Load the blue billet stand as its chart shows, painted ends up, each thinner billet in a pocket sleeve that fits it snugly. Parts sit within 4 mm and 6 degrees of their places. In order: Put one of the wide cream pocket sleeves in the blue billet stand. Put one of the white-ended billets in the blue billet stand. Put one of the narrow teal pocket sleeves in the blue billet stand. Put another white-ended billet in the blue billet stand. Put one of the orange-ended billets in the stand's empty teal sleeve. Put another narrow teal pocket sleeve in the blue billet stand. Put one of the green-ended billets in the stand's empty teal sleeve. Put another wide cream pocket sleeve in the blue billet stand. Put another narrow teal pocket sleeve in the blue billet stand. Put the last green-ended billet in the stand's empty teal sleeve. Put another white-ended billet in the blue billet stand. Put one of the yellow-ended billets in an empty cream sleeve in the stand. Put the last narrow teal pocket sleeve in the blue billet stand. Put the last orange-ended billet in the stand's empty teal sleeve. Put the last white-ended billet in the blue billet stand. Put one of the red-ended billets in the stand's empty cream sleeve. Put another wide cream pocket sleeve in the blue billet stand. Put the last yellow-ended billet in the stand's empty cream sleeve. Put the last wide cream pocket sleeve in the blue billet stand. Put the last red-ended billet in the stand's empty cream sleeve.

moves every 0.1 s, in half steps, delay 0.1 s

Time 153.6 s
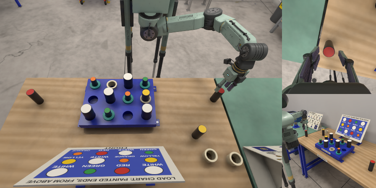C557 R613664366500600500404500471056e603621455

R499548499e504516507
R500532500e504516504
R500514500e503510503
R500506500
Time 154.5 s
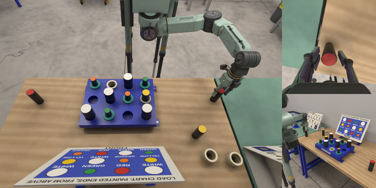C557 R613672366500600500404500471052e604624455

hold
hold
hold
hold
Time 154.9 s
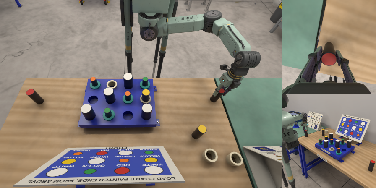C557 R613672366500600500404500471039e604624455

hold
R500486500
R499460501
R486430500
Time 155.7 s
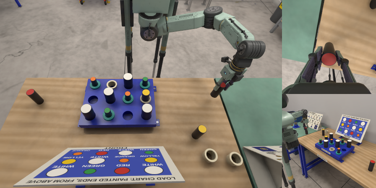C557 R605655367500600500404500471039e601614455

R399456508500504500500e489470503
R395464507e489474497
R394470508500504500500e489476491
R392474507e489476489
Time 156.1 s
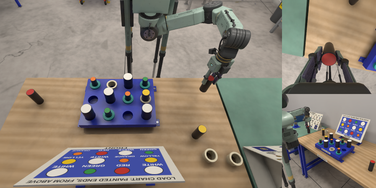C557 R584647369501600500404500473039e599609455

R391476508500504503500e486472483
R390476507500504503500e492490469
R391476508500504500500e495502457
R392476507500504500500e489494455
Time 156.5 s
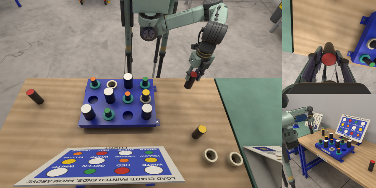C557 R562643370500600500403500476039e597607449

R395476507501504501500e481476460
R391476508501506501500e474468459
R391476508
R392476507499504501500e476490437
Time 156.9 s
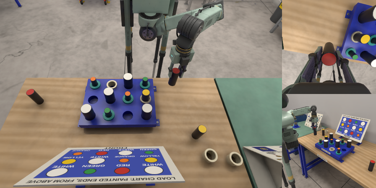C557 R540640372501600500402501480039e592601440

R392474507499504501500e473492432
R392476507499506501500e466496425
R391476508500506500500e457492422
R391476508e450486426
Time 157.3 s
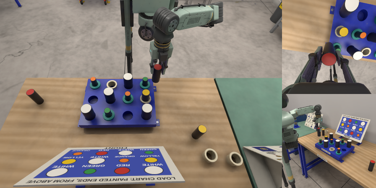C557 R518636374500600500401500483039e585600425

R391476508501504501500e443492421
R395478507e439494425
R391478508499504501500e431502417
R391484508e425492428
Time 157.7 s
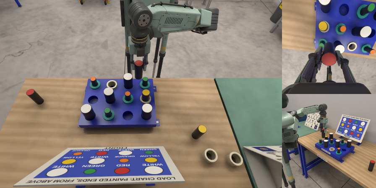C557 R496632375500600500401500485039e572598409

R391492508499504501500e420500429
R398508507e422508434
R405526506e430510445
R426548505500502500500e450510462
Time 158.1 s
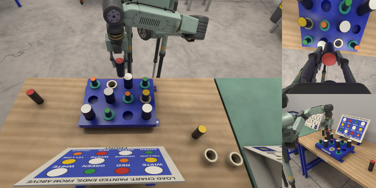C557 R474633377500600500401500487039e556599395

R448566506e468516473
R470570504e489522480
R489556500e502522487
R499532501e506514494
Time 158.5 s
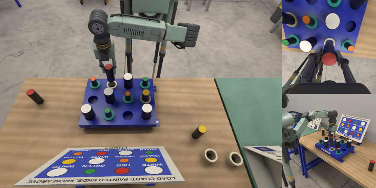C557 R464647378500600500401500488039e551603390

R503512500e504506499
Re504500501
hold
hold
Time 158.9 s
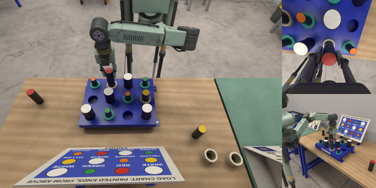C557 R464651378500600500401500488039e552604390

hold
hold
R500492503
hold
hold
R501494501
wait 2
R499500501
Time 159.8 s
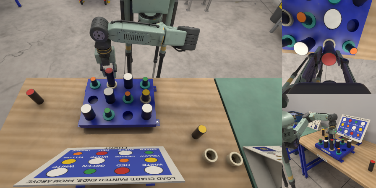C557 R464650378500600500401500488039e552604390

R499506501
R500510500
R500510500
R500510500
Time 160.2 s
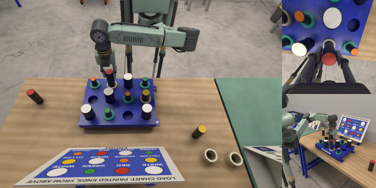C557 R464653378500600500401500488039e552606390

R500512500
R501520501e504506499
R501528501e504508499
R501532501e504512496
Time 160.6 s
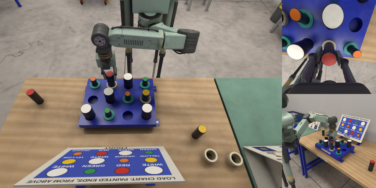C557 R464659378500600499401500488039e553607389

R499528501e503514494
R499520501e501510496
R500510500e501504499
Re500500500
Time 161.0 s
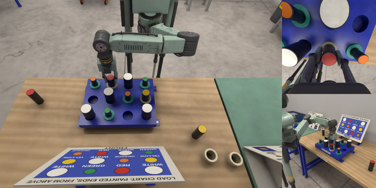C557 R464664378500600500401500488039e553610388

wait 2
R501502501500500500536
hold
R501500501
R500494500
R500474503
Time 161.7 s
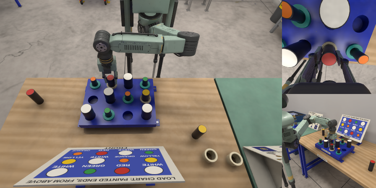C557 R464664378500600500401500488040e553610388

R501452501
R510438496e504472516
R524438490
R551454481
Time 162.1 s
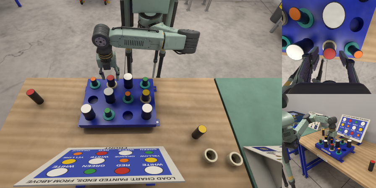C557 R465654378500600499401500488070e554605391

R577470473
R595486466
R604496463e574522542
R605504462e570524544
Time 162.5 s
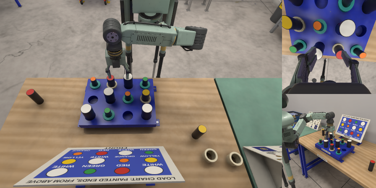C557 R481649372500600500401500488075e568609398

R604508463500498500500e564528543
R605510462e559530543
R605510462e553524546
R602510465e544498554
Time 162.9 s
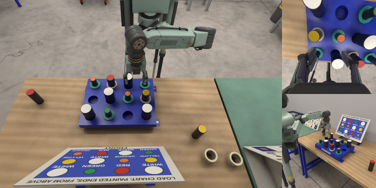C557 R503650364499600500401499488075e581615407

R602510465500498497500e539494554
R604510463e536508546
R601510463e531520534
R604512461e526500541
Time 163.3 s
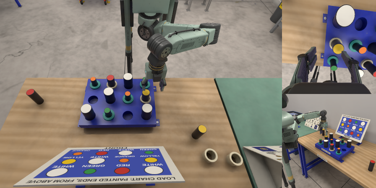C557 R524652356499600500401499487075e589617417

R604512463e519486543
R604510463499498499500e515492533
R604510463
R601510463
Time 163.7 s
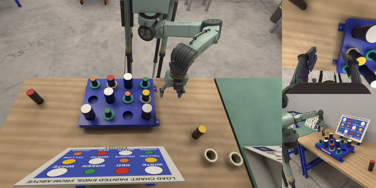C557 R545655349499600500401499486075e592616423

R604510463499498499500e508514506
R605510462e506510503
R602510462e501508496
R604512463e499510490
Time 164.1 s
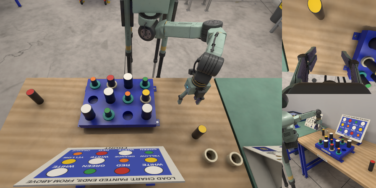C557 R567657341499600500401499485075e594619424

R601512463e496512487
R584508469e493508482
R565506476e493504484
R538504485
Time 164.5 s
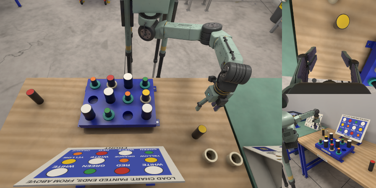C557 R586659334499600500401499485075e592621421

hold
hold
hold
hold
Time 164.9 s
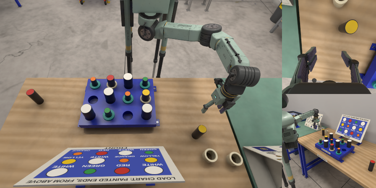C557 R589659333500600500401500485075e592621420

hold
R500500497
R499500496
hold
hold
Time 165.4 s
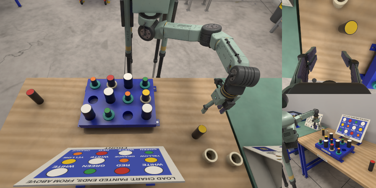C557 R589659332500600500401500485075e592621420

hold
B503500500
B513499500
B528497500
B543495500
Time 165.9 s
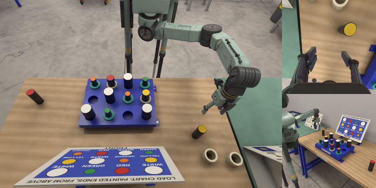C557 R589659328500600499401500485075e592621415

B554493501
B560493501
B561493501
B558493501
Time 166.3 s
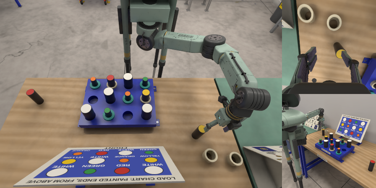C557 R587659304500600500401500485075e590621391

B552494501
B541495500
B528497500
B512498500
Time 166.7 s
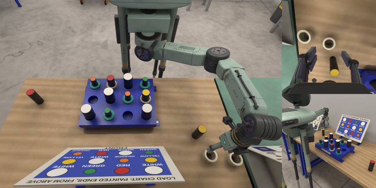C557 R585660285500600500401500485075e588621373

hold
hold
hold
hold
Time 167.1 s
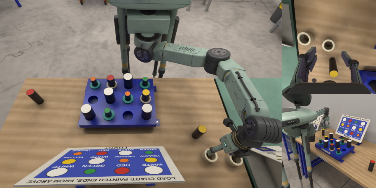C557 R585659286500600500401500485075e588621373

hold
hold
hold
hold
R501528501
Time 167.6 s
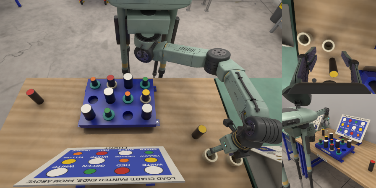C557 R585659285500600500401500485075e588621373

R503560503
R504586501
R503592500e514542509
R501572501
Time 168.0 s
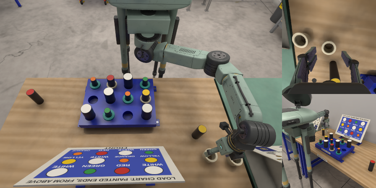C557 R586672286500600500401500485075e591629375

R501548501
R500522500
hold
hold
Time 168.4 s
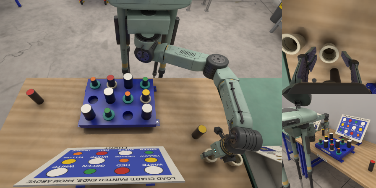C557 R586681286500600500401500485075e592632375

hold
R500500500500500500473
hold
hold
hold
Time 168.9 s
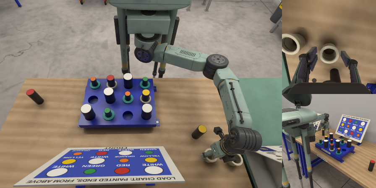C557 R586681286500600500401500485064e592632375

hold
hold
hold
hold
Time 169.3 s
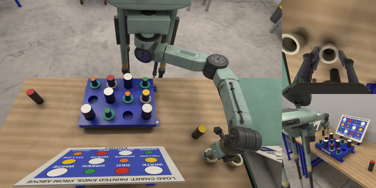C557 R586681286500600500401500485057e592632375

R500486500
R497460500
R486434503
R466422508500498500500e492458500
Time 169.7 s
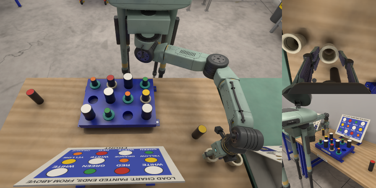C557 R586676286500600500401500485057e591629375

R443426513500496500500e491454503
R423436519500494500500e493462504
R406450524501494501500e493470501
R401462527501492501500e493478498
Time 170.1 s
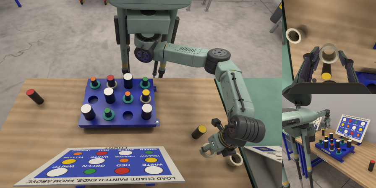C557 R573661289501600499402500482057e589621376

R396472528501490501500e492480497
R395478529501490501500e490480496
R393482534501490501500e489480491
R395482535501488501500e487480490
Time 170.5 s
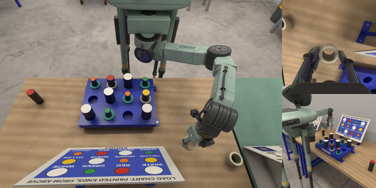C557 R552656295501600499403501475057e587616375

R396484537501488501500e485478487
R393484537501486501500e482476484
R395482538501486501500e478472483
R396482539500486503500e475472480
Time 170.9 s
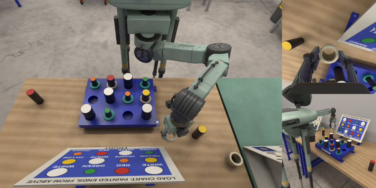C557 R530652303501600500406501466057e583611372

R400482541500486503500e472470480
R397482544501486501500e469468477
R399482545500486500500e465470473
R399484548500488500500e464490460
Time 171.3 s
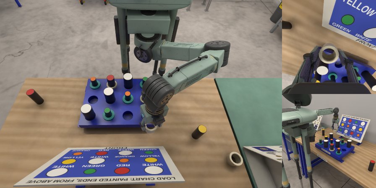C557 R510648312501600500410500457057e577604367

R400484549501486501500e461494457
R400482549501486501500e456498451
R402482551501486501500e450494451
R402482554501488501500e446488455
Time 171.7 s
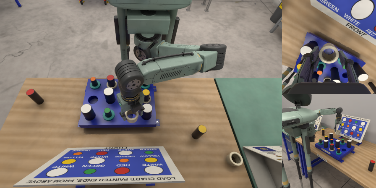C557 R489645322501600499414500448057e568603358

R404482554500488500500e440492452
R407482554499488501500e436494454
R407486557500488503500e429502449
R409488558501490501500e423498455
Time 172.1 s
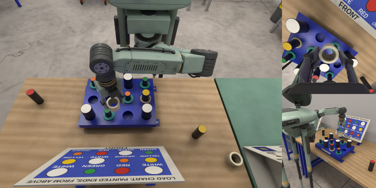C557 R470641333501600499419500441057e554601348

R406496561501490501500e413506451
R410506559500492500500e417498463
R416524557501492501500e421498470
R430542548501494501500e431520466
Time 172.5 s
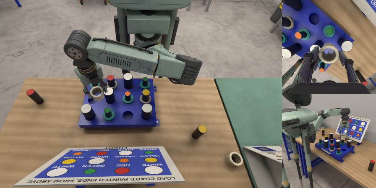C557 R451641346501600499423500436057e536601340

R447564537500496503500e447536465
R466584525
R484582512
R496566504
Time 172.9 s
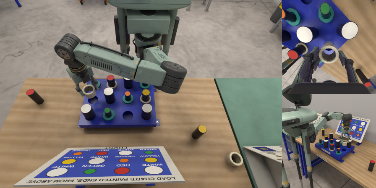C557 R441655353500600500425500434057e528608335

R500542500
R501518499
hold
hold
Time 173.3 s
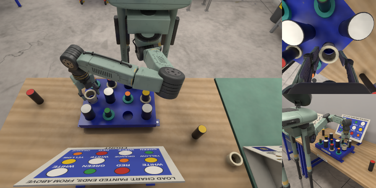C557 R441663354500600500425500434057e529610334

hold
hold
R501508501
R503514503499500499500
R503518500
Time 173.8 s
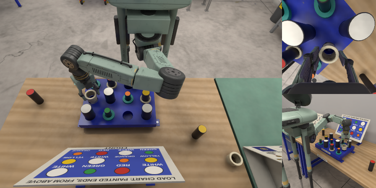C557 R441664354500600499425500434057e529611334

R500516500
R500516500
R500518500
R500528500
